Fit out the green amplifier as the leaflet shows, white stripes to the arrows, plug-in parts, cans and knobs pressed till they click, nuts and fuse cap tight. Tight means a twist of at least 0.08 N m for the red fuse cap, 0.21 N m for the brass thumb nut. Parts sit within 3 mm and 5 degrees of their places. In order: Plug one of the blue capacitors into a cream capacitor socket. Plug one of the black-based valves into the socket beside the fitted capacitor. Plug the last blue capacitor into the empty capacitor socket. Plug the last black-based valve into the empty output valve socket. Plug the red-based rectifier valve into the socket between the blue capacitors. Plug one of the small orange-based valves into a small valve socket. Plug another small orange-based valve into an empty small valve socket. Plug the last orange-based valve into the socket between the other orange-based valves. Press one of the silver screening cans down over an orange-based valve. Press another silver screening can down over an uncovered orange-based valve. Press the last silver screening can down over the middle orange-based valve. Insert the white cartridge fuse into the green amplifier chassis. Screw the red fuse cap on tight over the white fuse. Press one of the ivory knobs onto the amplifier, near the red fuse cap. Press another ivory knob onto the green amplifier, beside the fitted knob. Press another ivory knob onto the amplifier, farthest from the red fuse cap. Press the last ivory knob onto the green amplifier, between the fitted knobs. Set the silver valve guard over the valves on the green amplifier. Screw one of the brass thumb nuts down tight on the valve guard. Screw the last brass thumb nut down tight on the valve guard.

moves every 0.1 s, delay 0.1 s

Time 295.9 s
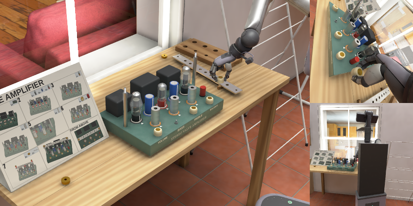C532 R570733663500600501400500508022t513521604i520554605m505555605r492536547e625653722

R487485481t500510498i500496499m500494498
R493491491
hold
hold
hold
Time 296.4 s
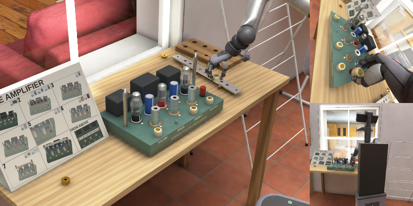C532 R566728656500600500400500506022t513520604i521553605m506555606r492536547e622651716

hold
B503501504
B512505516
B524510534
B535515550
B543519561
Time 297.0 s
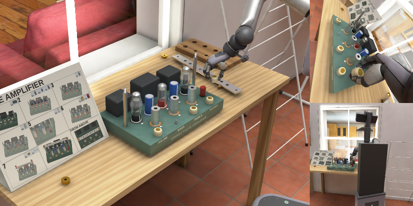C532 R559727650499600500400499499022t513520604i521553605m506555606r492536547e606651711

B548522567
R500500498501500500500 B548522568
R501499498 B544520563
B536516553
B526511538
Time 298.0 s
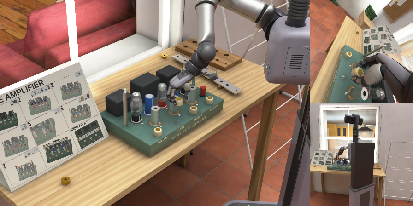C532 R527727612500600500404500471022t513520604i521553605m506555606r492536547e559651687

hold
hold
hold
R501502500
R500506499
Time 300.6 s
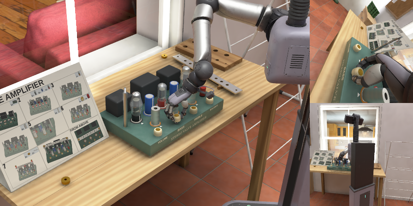C532 R526746612500600500404500471022t513521604i520554605m506555606r492536547e555662683

Rt501511498i499496499m499492497
Rt500509498m499493497
R501501499
hold
hold
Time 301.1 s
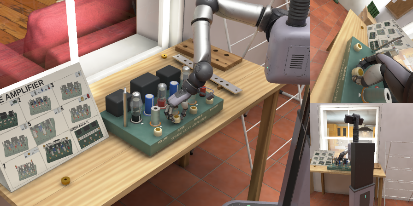C532 R526747612500600500404500471022t513521604i520554605m505555605r492536547e555663683

hold
hold
R501501500t500515496i499494498m500491496
R501504500t501521494i499491497m500488495
R501506500
R501506500
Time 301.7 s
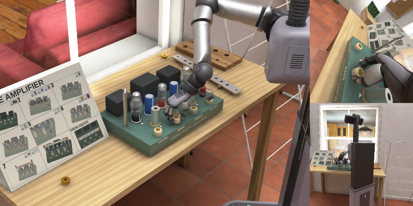C532 R526748612500600500404500471021t513521604i520553605m505555605r492536547e555663683

R501506499
R501506500t501522493m500487495
R501507500t501525491i498490497m500486494
R501508500t502528489i498488496m500485493
R501508500t502529488m499484493
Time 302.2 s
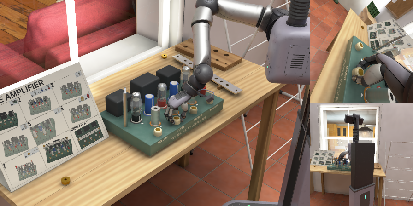C532 R526749612499600500404499471020t514521604i520553605m505555605r492536547e554664683

R501509500
hold
R501509500
hold
hold
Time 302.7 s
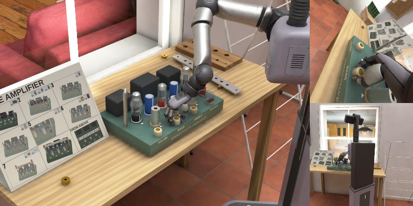C532 R526749612499600500404499471019t513522604i520553605m504555604r492536547e554664682

R501504500t500515496i499494498m501492497
R501499500t501500500i500499500m500499500
R501496500t500499500i500501500m500501500
R501492500t500498500i500502500m499502500
R501480500t500497500i500504500m500503500
R501466500t500494500i500508500m500506500r500499502
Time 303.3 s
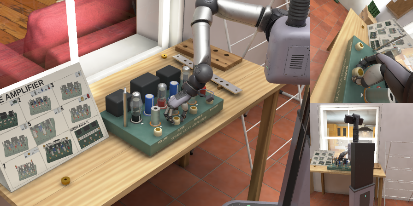C532 R526748612500600500404500471025t513519604i521556605m504558605r492536547e554663682

R501457500i499508500m501507500r500499504
R501456500t499497500i499505500m501504500r500499504e510473509
R501465499t499500500r500499505
R500477499r500499504
R500488499r500499504
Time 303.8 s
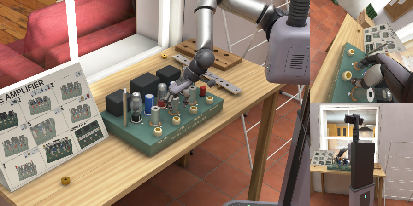C532 R526732612500600500404500471037t512515604i520563605m505564605r492534553e558653686

hold
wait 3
Rt500499501i500501501
Rt500494501i500508501m500504501r500499504
Rt500485501i499516501m500512502r499501521
Rt500479499i498519499m499520501r498523542
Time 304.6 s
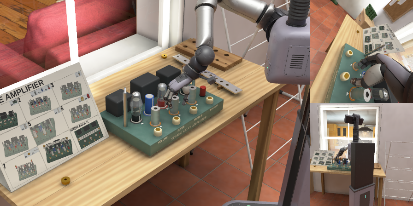C532 R526731612500600500404500471040t512513605i520566606m505565605r492533557e558652686

Rt500481498i498517498m499520499r498546541
Rm499514499r499554523
Rm499507499r500532505
Rr500516498
Rr500506498
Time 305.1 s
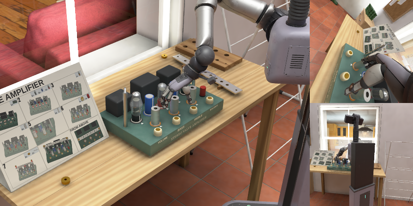C532 R526731612500600500404500471081t512490603i518589604m503589606r490585603e558652686

R500498501t500508501i500495501m500495500r500498499
R499494504500502500500
R496484512500508500500i500494501m500495500r500495500
R491470524500517500500t500502500i500496500m500495500r500496500
R487461539500527500500t500504501i500498500m500499500
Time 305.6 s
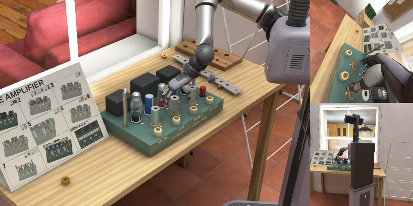C532 R525729615500600500403500476074t512498604i518583606m503584605r490583602e560649688

R484458553500536500500t501512501i500494501m500497500
R486465562500542500500t500499500i500499500e519484526
R488477566500545500500i500501500
R493488567500546500500t500494499
R497495568501547500500
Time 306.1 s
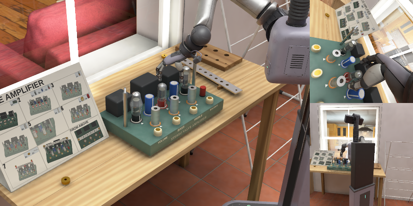C532 R519715637500600499404500528069t512499605i518580606m503581605r490581602e567643698

R502498568501547500500
R506499568501547500500
R512500568501547500500
R517500568501547500500
R522504568501547500500e517509528
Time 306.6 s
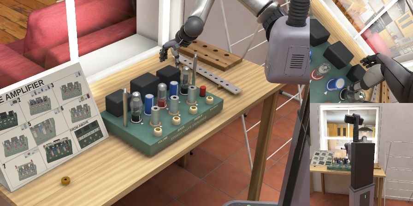C532 R521714665500600499441500581070t513498604i518581606m503581605r490581602e573643707

R527510568501547500500
R532521568501547499500
R537535568501547499500
R542547568501547499500
R547554567501546500500
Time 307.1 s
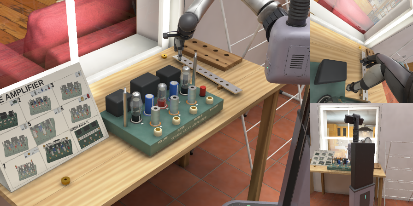C532 R533722693500600499503501600070t513498604i518581606m503581605r490581602e582650720

R552557567501546500500
R556557566501546500500
R557556562501543500500
R554553554500538500500
R544544541500529500500
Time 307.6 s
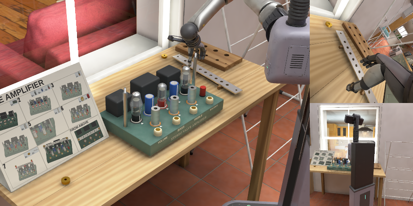C532 R554745720500600500562500578070t513498604i518581606m503581605r490581602e597664733

R530530527500520500500
R517517514501511499500
R508507506
hold
hold
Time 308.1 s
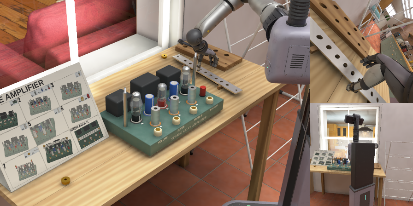C532 R564755729500600500579500562070t513498604i518581606m503581605r490581602e602669736

hold
hold
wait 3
R500504499t500505500i500498500m500496500r500496500
R500509499t500506500i500497500m500495500r500495500
R500514500t500506500i500497500m500495500r500495500
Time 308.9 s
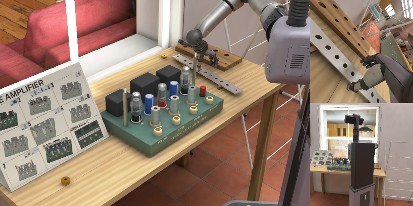C532 R564756730500600500578500562066t513501604i518580606m503579605r490579602e602669736

R500517500t500506500i500497500m500495500r500495500
R500515499t500506500i500497500m500495500r500495500
R500511499t500505500i500497500m500495500r500495500
Rt500505500i500497500m500495500r500495500
R500502499t500505500i500497500m500495500r500495500
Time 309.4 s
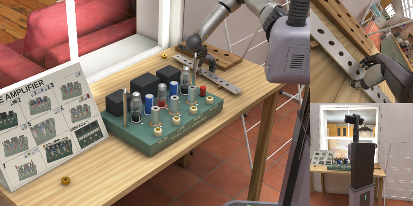C532 R564762730500600500578500562050t513510604i517574606m503570605r490570602e598670735

Rt500504500i500497500m500495500r500495500
Rt500504500i500497500m500495500r500495500
Rt500499500i500497500m500499500r500495500
Ri500497500r500501500
Ri500497500m500501500
Ri500496500r500501500
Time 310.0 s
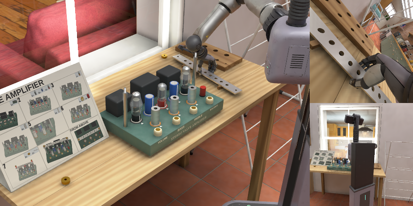C532 R564762730500600500578500562045t513511604i517569606m503567606r490566602e597670734

Ri500495500
Ri500495500
Rt500504500i500498500m500498500
Rt501514498i500493499m500495499r500498500
Rt501523495i500488497m500493498r500497500
Rt502525494i500485497m500493498r500496499
R500497499t502526494i500484497m500491498
R500494499
